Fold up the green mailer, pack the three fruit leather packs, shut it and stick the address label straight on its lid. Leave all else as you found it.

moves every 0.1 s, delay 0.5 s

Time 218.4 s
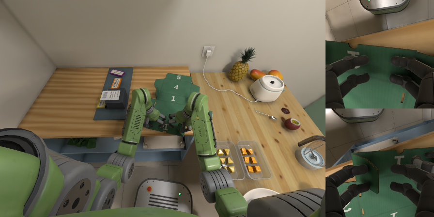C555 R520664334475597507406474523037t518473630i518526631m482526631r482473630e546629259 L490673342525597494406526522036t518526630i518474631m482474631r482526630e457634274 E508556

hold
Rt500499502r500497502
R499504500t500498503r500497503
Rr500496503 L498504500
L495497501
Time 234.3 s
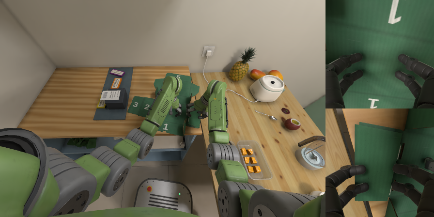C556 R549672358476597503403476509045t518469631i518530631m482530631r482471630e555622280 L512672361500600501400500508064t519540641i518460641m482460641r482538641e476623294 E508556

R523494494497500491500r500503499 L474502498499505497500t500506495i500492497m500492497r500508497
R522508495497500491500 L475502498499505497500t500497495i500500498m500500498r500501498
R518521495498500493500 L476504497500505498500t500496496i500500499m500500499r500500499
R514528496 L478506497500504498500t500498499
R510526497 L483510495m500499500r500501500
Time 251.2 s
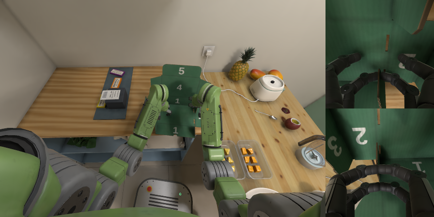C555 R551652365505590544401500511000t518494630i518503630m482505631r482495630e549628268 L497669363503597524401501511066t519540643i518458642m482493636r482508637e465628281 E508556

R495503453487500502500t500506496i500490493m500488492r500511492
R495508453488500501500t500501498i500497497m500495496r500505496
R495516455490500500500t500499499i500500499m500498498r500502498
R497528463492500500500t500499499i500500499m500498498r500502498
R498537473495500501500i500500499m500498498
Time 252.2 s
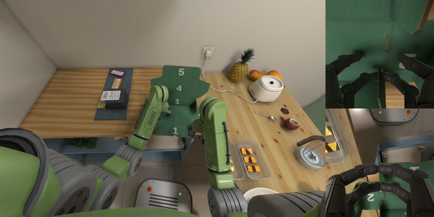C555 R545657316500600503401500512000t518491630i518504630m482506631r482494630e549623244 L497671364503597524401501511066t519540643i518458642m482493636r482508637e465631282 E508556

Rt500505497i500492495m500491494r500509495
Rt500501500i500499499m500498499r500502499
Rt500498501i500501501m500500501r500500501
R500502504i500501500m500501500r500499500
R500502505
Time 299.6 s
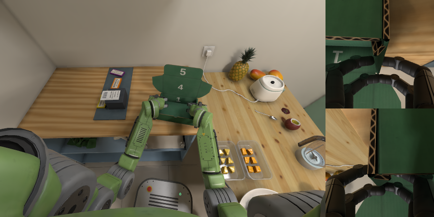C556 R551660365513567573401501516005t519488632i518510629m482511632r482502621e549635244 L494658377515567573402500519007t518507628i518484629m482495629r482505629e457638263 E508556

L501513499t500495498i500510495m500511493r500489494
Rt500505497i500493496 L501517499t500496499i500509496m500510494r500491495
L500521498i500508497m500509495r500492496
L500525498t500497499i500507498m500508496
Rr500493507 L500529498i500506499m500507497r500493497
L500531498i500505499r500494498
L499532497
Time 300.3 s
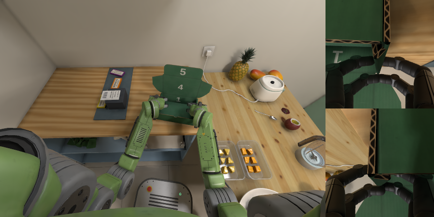C555 R551660366513567574401501516005t519488632i518510629m482511632r482502621e549635245 L495658377515566574402501519007t518508628i518484629m482495630r482505629e457638263 E508556

L499530497t500496499i500502499m500508499
Li500501500r500496500
hold
hold
R501502500499501501500t499507496i500490494m500491494r500495507 L499520497t500494499i500504499m500510498r500493499
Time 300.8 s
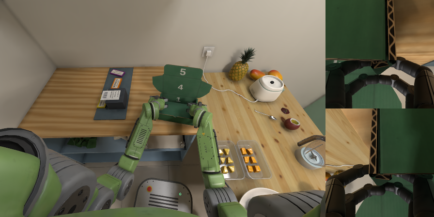C555 R551660366513566574401501516005t519488632i518510630m482511632r482502621e549636246 L495659378515564576402500520005t518509629i518488628m482493628r482504627e457638263 E508556

R501501500500502501500t499507495i500489493m500490493r500496506 L499511497t500494498i500505498m500511497r500492498
R501498499500502501500t500509495i500488493m500489493r500497506 L499503497
R501493498 L499495497
R501486496 L499487494t500494496i500506497m500512495r500492496
R500480491m500489492r500498505 L499480490500499500500t500494496
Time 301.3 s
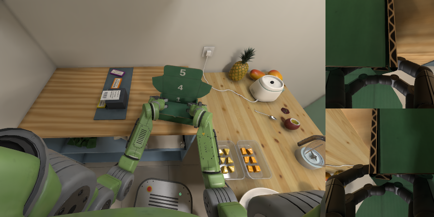C555 R551660366513567574401501517005t519489632i518510630m482511632r482502621e549636246 L495660378515564576402500520005t518509629i518488628m482493628r482504627e457638263 E508556

R499477484500499500500 L498476481500498500500t500496498i500505498m500509496r500494497
R498476479500498500500 L497476475500498500500
R498478476500498500500 L497479471500498500500r500493496
R498482476500498500500 L497482471500497500500i500507496m500510494r500492495
R498487480 L498487476t500495497i500508496m500511494r500490495
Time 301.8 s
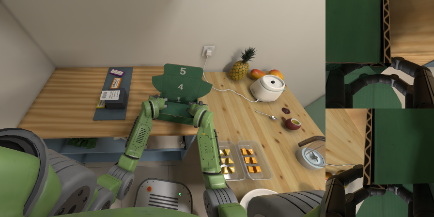C556 R551657363514567573402500518004t519489632i518509629m482510632r482502621e549635243 L494656375514567573402500519005t518508630i518487629m482494630r482505629e457637261 E508556

R499493486500499501500 L498492483500499500500r500490494
R499496493 L499496491500499500500i500507496r500491495
Lt501496498i500505497m500509496r500493496
hold
hold
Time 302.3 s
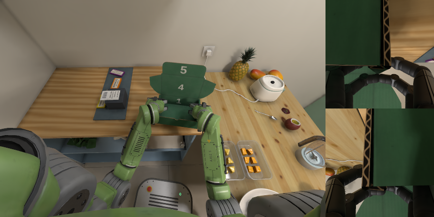C556 R550646352511567573401500515004t519489632i518509630m482510632r482502621e550634237 L493645362511567574401500515005t518508630i518487629m482494630r482505630e454637255 E508556

Lt500498499i500503499m500506497r500495498
B501506497
B504517492
B507529486
R495499501500500499500 B510540482
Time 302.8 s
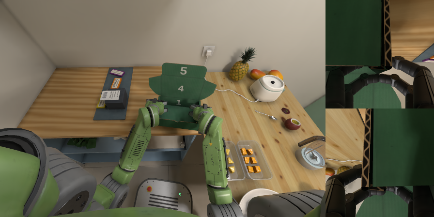C556 R550645350510567573401500514004t519489632i518509629m482510632r482502621e550633234 L492644359510567574401500514005t519508630i518487629m482495631r482506630e453637252 E508556

B512549478
B514556474
B515559472
B515560472
B514559472
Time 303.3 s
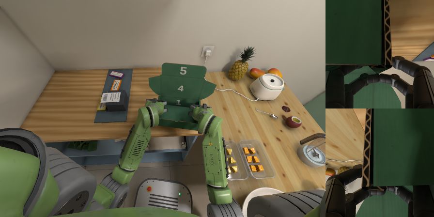C555 R548645350510567573401499514004t519489632i518509629m482510632r482502621e550633234 L491643359510566574401499514006t519508631i518486629m482495631r482506631e452637252 E508556

B513555474
B512550477
B510541481
B508531485
B505520490
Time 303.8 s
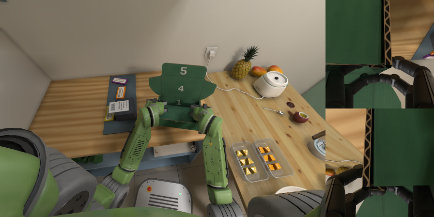C556 R550645350510567573401500514004t519489632i518509629m482510632r482502621e553633233 L493644359510567574401500514006t519508631i518486629m482494631r482506631e456637251 E508556

hold
R503500498501500501500
hold
hold
hold
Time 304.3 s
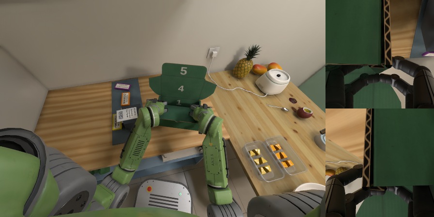C556 R551645350511567573401501514004t519489632i518509629m482510632r482502621e553633233 L493644358511567574401500514006t519508631i518486629m482494631r482506631e456637251 E508556

hold
Li501504498
Li501504497m500507496r500494496
Lt500497498i501505497m500508496r500493496
Lt500496497i501506496m500509495r500492495
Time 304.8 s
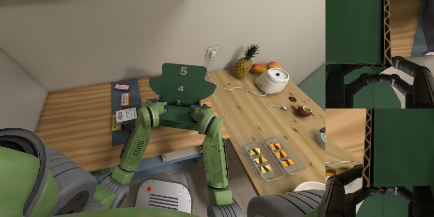C555 R549645350510567574401500514004t519489632i518509629m482510632r482502621e549633234 L492643359510567574401500514006t519508631i518486630m482494631r482506631e452637253 E508556

R500500499 L500500499i501506497
R499504499e500505500 L499505499t500496498i501506497e500505500
R499512499e500513500 L499513499i501506497e500513500
R500520499e500520500 L500520499t500498499i501504498m500506496r500494497e500520500
R500524499e500522499 L500523499i501504499m500506497e500522499
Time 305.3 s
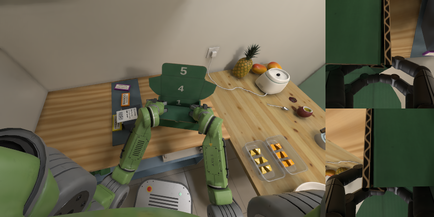C556 R550645350510567574401500514004t519489632i518509629m482510632r482502621e550633233 L492644359510567574401500514006t519508631i518486629m482495631r482506631e453637252 E508556

R500524499e500522499 L500524499i501504499e499522499
R500521499e500522500 L500521499i501504498e500521500
R500514499e500520502 L500514499i501504498e501520502
R500505499 L500505499i501504498
Li501504498
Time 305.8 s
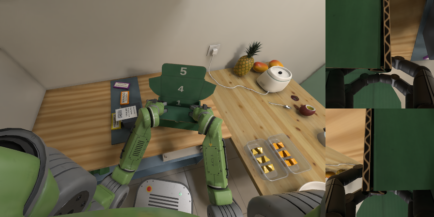C556 R550646350510567574401500514004t519489632i518509630m482510632r482502621e550632233 L492645359510567574401500514005t519508630i518486629m482495631r482506631e453636252 E508556

Lt500497498i501505497m500508496r500492496
Lt500496498i501506497m500509495r500491495
Li501506497
R500500499t500506496i501492495m500492494r500499503 Lt500497499i501505498m500506497r500494497
R500501499t500502499i500497499m500498499r500500501 L500502499t500499499i500501499m500502499r500498499
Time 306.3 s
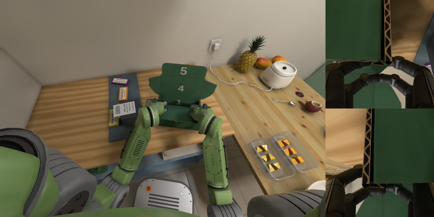C556 R550645350510567574401500514004t519489632i518509630m482510632r482502621e550634233 L492643359510566574401500514006t519508631i518486629m482495631r482506631e453637252 E508556

R500502499t500499500i500501500m500501500r500499500 L500503499t500501500i500499500m500499500r500501500
Rt500499500m500501500 Lt500502500i500498500r500501500
Rt500498500i500502500m500502500r500497501 Lt500502500i500498500m500497501r500502500
R499499500t500498499i500502499m500503499r500496501 L499499500t500503500i500498500m500496501r500502500
R499497500t500494499i500507500m500507499r500488504 L499498500t500506500i500494500m500490501r500508500
R500496499t500489498i500512500m500510498r500477507 L500497500t500511501i500487500m500481500r500513499
R500495499t500489501i500511501m500510499r500478508 L500495499t500512500i500487501m500480500r500514500
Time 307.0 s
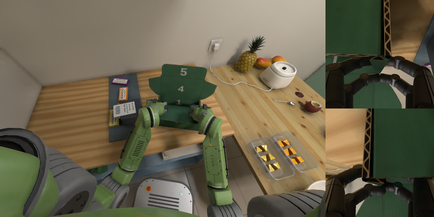C556 R550645350510567574401500514006t519488632i518510630m482511633r482502621e550634233 L493644359510566574401500514007t519509631i518486630m482494630r482507631e453637252 E508556

R500489499t500494501m500507499r500485506 L500488498i500492501m500489500r500510500
R499480498t500499500r500493503 L500480497t500504499i500499501m500497500r500505500
R499471494 L499471495i500502500
R499465490 L499464491i500504500
R498462487r500499501 L499461488i500504500
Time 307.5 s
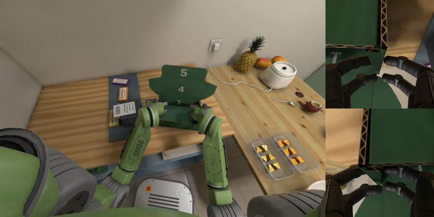C556 R550645350510567574401500514020t519481631i518517630m482517632r482492624e550633233 L492644359510567574401500514020t519516631i518479630m482486631r482514631e453637252 E508556

R498464487 L498464487i500503500
R498474490 L498474490
R499485494 L499485494
R499493497 L500494497
hold
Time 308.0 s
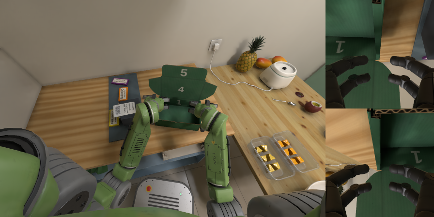C556 R550633348510567574401500514032t519475631i518524630m482524631r482477630e550631236 L492632357510567574401500514035t519524631i518473631m482475631r482524631e455635256 E508556

hold
hold
L499499499
hold
Lt500502503i500497503m500498503r500503503
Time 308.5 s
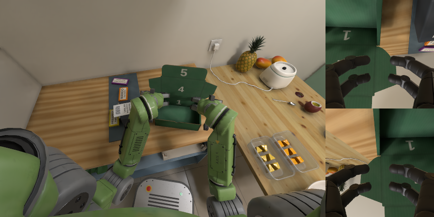C556 R549621344510567574401500514032t519475631i518524630m482524631r482476631e549629239 L492620353510567574401500514032t519524631i518476631m482476631r482524631e457632259 E508556

Lt500513511i500486511m500487511r500514511
Lt500529517i500468517m500468517r500533517
Lt500538513i500459513m500459513r500541513
Lt500535505i500464505m500464505r500536505
Lt500522499m500479499r500521499
Lt500511499i500491499
hold
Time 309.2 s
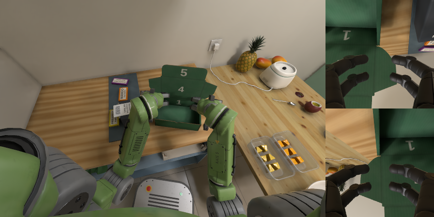C556 R549621344510567574401500514032t519475631i518524630m482524631r482476631e549629239 L491620353510567574401500514047t519531638i518468638m482468638r482531638e457632259 E508556

Lm500499500
hold
Rt500498503i500503503m500502503r500497503
Rt500489509i500514511m500514511r500486511
Rt499474516i500533517m500532517r500468517
Rt499457513i500541513m500541513r500459513
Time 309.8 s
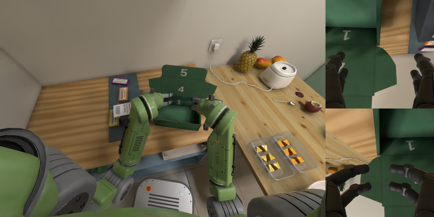C556 R549621344510567574401500514032t519475631i518524630m482524631r482476631e549629239 L491620353510567574401500514126t519574647i518426647m482426646r482574647e457632259 E508556

Ri500536505m500535505r500464505
Rt500478500i500521499m500521499r500479499
Rt500491499
Rt500496499
Rt500498499
Rt500500499i500499500m500499500r500501500
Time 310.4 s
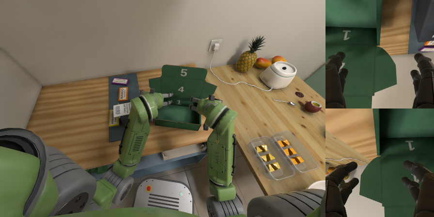C556 R549621344510567574401500514102t518441648i518559648m482560648r482441648e549629239 L491620353510567574401500514126t519574647i518426647m482426647r482574647e457632259 E508556

R502497499499498499500t500508500i500493500m500494500r500506500 L495500500499500500500
R505493498498494498500t500513500i500488500m500488500r500512500 L487501501498500500500
R508487497497490496500t500512500i500488500m500488500r500512500 L477502504496500501500
R511483496495487494500t500508500i500488500m500489500r500511500 L467503506494500501500
R513480496494485493500t500505500i500488500m500489500r500511500 L462504507492500501500
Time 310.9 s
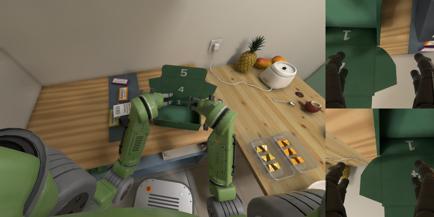C556 R549621344510567574401500514126t518427647i518573646m482574647r482427646e549629239 L491620353510567574401500514126t519574647i518426647m482426647r482574647e457632259 E508556

R514479496494484493500t500504500i500488500m500489500r500512500 L461505507492500501500
R514479496494483494500t500505500i500488500m500489500r500511500 L462504508492500501500
R514479496494483494500t500507500i500488500m500489500r500512500 L462504508492500502500
R513479497494484493500t500508500i500488500m500489500r500512500 L463504510493499502500
R513480497494484493500t500509500i500488500m500488500r500512500 L464505514493499501500
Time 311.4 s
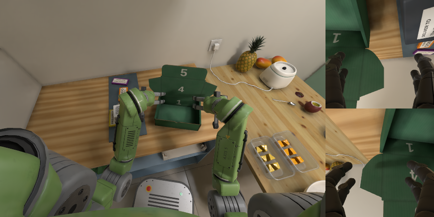C556 R553616343503571571400507497101t518441647i518558647m482559647r482442647e550626242 L480622355510572569401500514126t519574647i518426647m482426647r482574647e456631260 E508556

R512481499494484493500t500509500i500488500m500488500r500512500 L468506521493500501500
R511483504495484493500t500509500i500488500m500488500r500512500 L472506526494500502500
R508486512495484493500t500509500i500488500m500488500r500512500 L477505530495499502500
R506490520494484493500t500511500i500495500m500488500r500510500e509477531 L481505533495499501500
R503493526494484493500t500512500i500495500m500494500r500506500 L483506534495500501500
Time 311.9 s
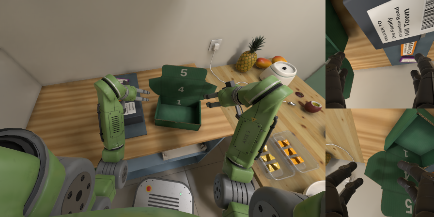C556 R560605341491579561407516466073t518451647i518540647m482542647r482459647e553615252 L460625360509581557401500514126t519574647i518426647m482426647r482574647e453628268 E508556

R502494530495484493500t500512500i500496500m500495500r500504500 L483506535496500501500
R502495530495483493500t500502499i500497499m500497499r500503499 L483506534496500501500
R502494531495483493500t500504499i500490498m500491498r500509498e506474535 L483505534496500501500e496493518
R501495531495484493500t500504500i500499500m500499500r500501500 L483505534497499501500
R501495531495484494500t500504499i500498499m500497499r500503499 L483505535496499501500
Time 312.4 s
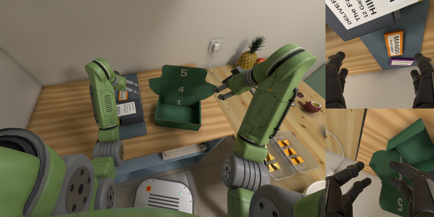C556 R564598347485586548424521438044t518465647i518526647m482525647r482475647e558600263 L446629376507588547401500514126t519574647i518426647m482426647r482574647e449622284 E508556

R502496531495484493500t500508498i500493498m500493498r500507498 L483506535496500501500
R501495532495484493500t501500500i500502500m500502500r500498500 L484506535496500501500
R501495531495484493500t500501501i500504501m500504501r500495501 L484506535496500501500
R501495531496484493500i500506502r500493502 L484505535497500501500
R501496525497487494500 L487504528498500501500
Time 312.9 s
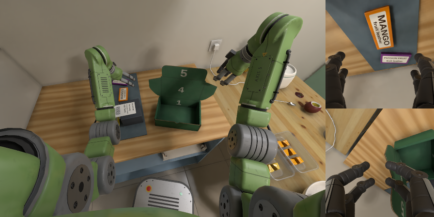C556 R565596363483593533450521416028t518475646i518519646m482519646r482481646e561585281 L437633394506592540401500514126t519574647i518426647m482426647r482574647e444614300 E508556

R501497516498491496500 L492502518499499501500
R501499507 L497500508500499501500
hold
R501499498501500500500
hold
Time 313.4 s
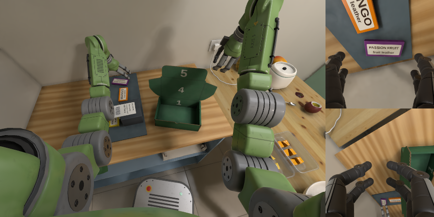C556 R566594380487598518479515403027t518478646i518521646m482521646r482479646e562568298 L428637412505595531401501515126t519574647i518426647m482426647r482574647e439598317 E508556

R500500499
hold
hold
hold
hold
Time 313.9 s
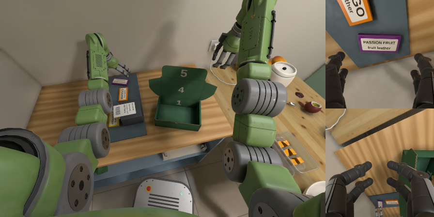C556 R566593383488598516485514402028t518478647i518522647m482522646r482478647e561563303 L426637416504595531401500514126t519574647i518426647m482426647r482574647e438592322 E508556

L500509500t500497500i500503500m500503500r500497500
R501500498 L500521502500501500500t500497501i500505502m500505502r500495502
L501530503t500494502i500510503m500510503r500490503
L501532504t500499500i500500499m500500499r500501500
L501526503t500498501i500503501m500504501r500496501
R500499498 L501515501t500502498i500496498m500497498r500503498
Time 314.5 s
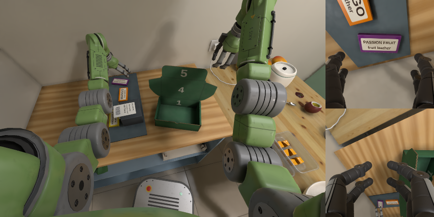C556 R566593383488598516485514402028t518478647i518522647m482522646r482478647e561563303 L426637416504595531401500514126t519574647i518426647m482426647r482574647e438593322 E508556

L501507499t500500499i500501500m500501500r500499500
Lt500496500i500507501m500507501r500494501
Lt500500499i500499499m500498499r500502499
hold
Lt500499499i500499498m500498498r500502498
